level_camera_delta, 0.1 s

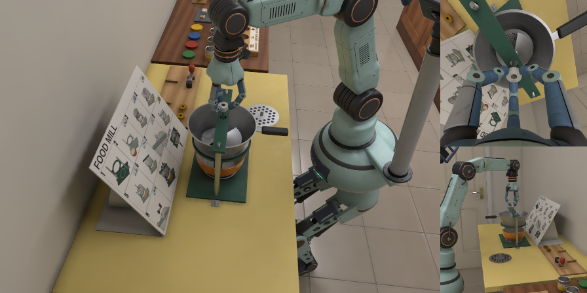R 32 622 781, 0 100 1, 40 1 -92, 21, tips 0 -18 146, 16 10 146, -16 9 146. Base. Camera 882, 3 71 70, 100 -4 0

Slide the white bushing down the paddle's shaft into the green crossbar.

R500504500500500500485t500512494i485493493m517491491 B500500500
